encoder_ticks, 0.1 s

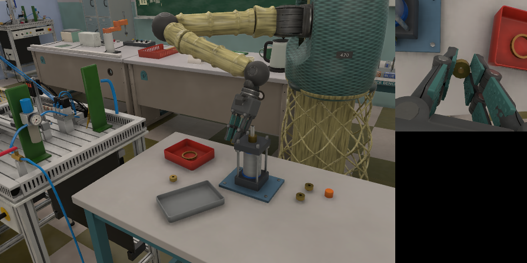R joints 100 76 62 136 -130 -81 -76, 572 -394 93, 38 -29 -88, -60 -80 0, 22. Torso joints 664. Base. Camera 1600 -281 607, -88 -21 -43, -21 98 -5
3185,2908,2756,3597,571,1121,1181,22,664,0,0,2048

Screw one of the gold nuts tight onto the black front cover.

3207,2916,2763,3604,592,1115,1157,10,664,0,0,2048
